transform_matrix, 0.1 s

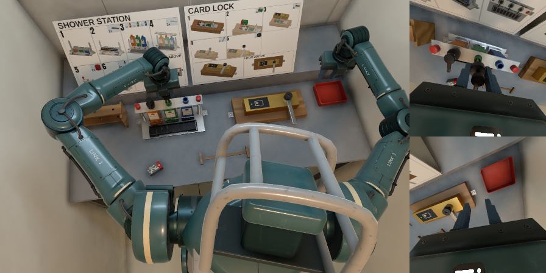R 581 -357 190, 1 0 -100, 0 -100 0, 34. L 496 238 197, 1 -1 -100, 18 -98 1, 31. Base. Camera 8 100 1089, 35 0 -94, 0 -100 0
right matrix: 1.000 0.003 0.006 0.581 0.003 -1.000 -0.001 -0.357 0.006 0.001 -1.000 0.190; gripper: 0.034
left matrix: 0.983 0.182 0.006 0.496 0.182 -0.983 -0.011 0.238 0.003 0.012 -1.000 0.197; gripper: 0.031
base: 0.000 0.000 0.000

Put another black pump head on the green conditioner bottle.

left matrix: 0.983 0.182 0.007 0.496 0.182 -0.983 -0.011 0.238 0.005 0.013 -1.000 0.192; gripper: 0.015
